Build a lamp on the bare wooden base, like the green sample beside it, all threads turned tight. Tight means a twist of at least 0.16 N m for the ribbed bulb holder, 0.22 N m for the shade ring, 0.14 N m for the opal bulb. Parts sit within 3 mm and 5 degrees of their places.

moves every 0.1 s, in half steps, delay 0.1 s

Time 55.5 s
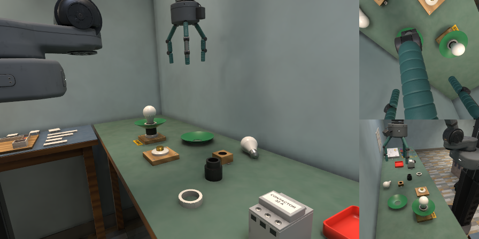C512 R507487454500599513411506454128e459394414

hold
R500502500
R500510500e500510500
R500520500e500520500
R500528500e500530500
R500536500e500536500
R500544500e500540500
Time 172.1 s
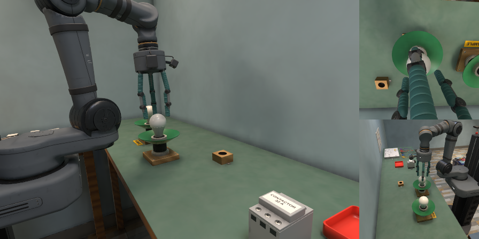C512 R475525425508600498404508527068e432451379

R485484502495492486500e534500461
R485488501497494487500e527500474
R481486503496494484500e520500484
R473482508491492479500e524500494
R469476507488488472500e525500506
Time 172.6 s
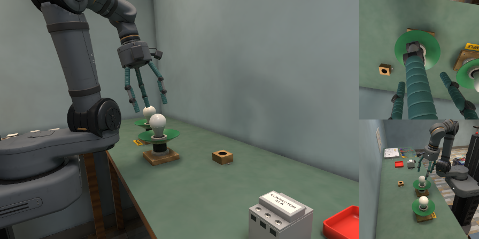C512 R471520425525597494405526519100e440452372

R467472508489488470500e520500519
R467472508489488470500e516496535
R469474509486488472500e509494548
R471476507486490474500e500494551
R478482507488494481500
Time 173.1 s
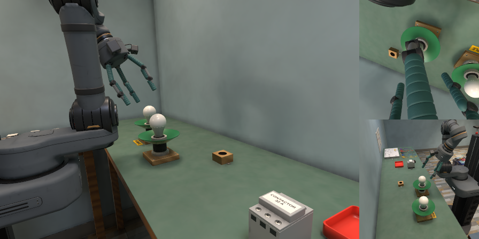C512 R462512427552585489415553504099e443451381

R484488504493496488500
hold
R498500500498500500500
hold
R500500500
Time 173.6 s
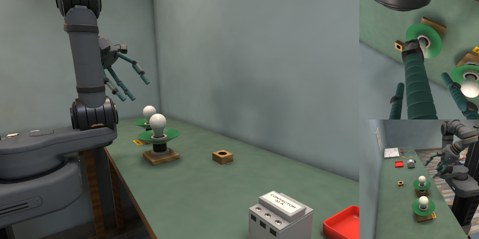C512 R459510428559579487420560500099e442450385

hold
hold
hold
hold
hold
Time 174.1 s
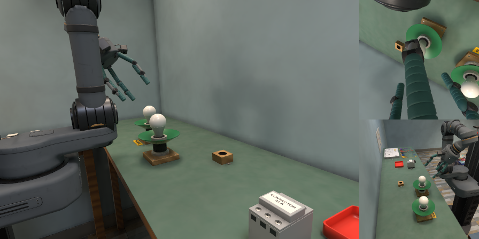C512 R459510428559580486420560500099e442450385

hold
hold
hold
hold
hold
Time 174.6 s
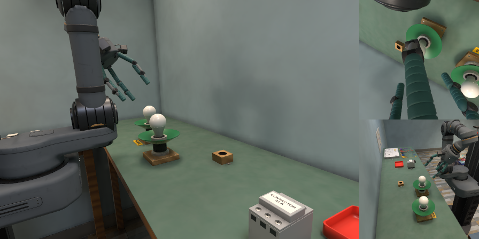C512 R459510428559580486420560500100e442450385

done
